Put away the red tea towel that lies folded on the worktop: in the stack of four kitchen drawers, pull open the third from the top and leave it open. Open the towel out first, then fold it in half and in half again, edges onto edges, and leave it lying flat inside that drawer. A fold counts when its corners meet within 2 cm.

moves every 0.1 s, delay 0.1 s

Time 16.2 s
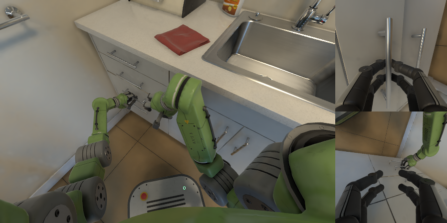C557 R487614323468585541413456523033t518475646i518525647m482525647r482475647e538618255 L439683389547557567467582453000t518501643i518494647m482494646r482502644e433625276

L470493460
L469493459
L470493461i500543464
L469493460
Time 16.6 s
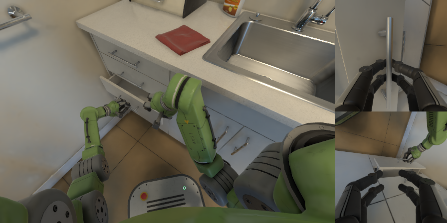C557 R487614323468585541413457523033t518475646i518525647m482525647r482475647e539618256 L429683374547557567467582453000t518501644i518494647m482494646r482502644e432630265

L468493459
L467493458
L468493458
L468493458
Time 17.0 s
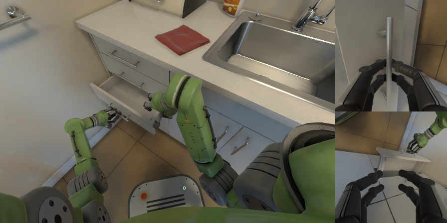C557 R488614323468585541413457523033t518475646i518525647m482525647r482475647e539618256 L417683357548557567467582453000t518501644i518494647m482494646r482502644e431632254

L468493458
L467493458
L467492458
L467492458
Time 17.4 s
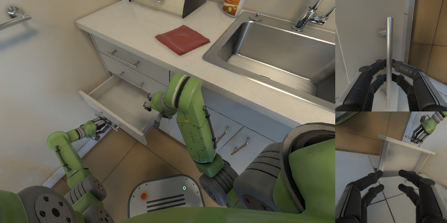C557 R487614323468585541413457523033t518475646i518525647m482525647r482475647e539618256 L405683340548557567467582454000t518501644i518494647m482494646r482502644e431633247

L467492458
L467492458
L468492458
L470492461i500541465
